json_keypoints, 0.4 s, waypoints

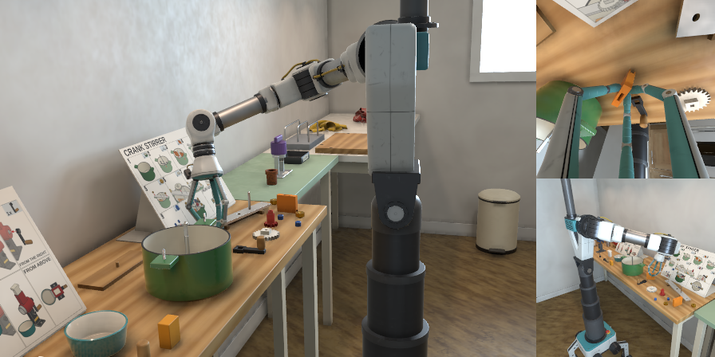R 475 -211 47, -18 29 -94, -86 -52 0, 10, tips 0 -16 199, 7 7 198, -6 7 198. Base. Camera -14 1135 542, 24 -94 -24, -97 -23 -4
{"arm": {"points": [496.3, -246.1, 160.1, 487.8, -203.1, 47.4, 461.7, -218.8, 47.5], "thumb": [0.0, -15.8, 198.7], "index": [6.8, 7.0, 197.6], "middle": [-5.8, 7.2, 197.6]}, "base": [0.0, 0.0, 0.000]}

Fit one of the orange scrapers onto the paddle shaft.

{"arm": {"points": [496.8, -246.3, 176.7, 486.0, -204.6, 64.0, 464.5, -217.6, 64.1], "thumb": [0.0, 3.7, 192.4], "index": [-6.9, -9.1, 190.2], "middle": [7.2, -8.9, 190.2]}, "base": [0.0, 0.1, 0.000]}
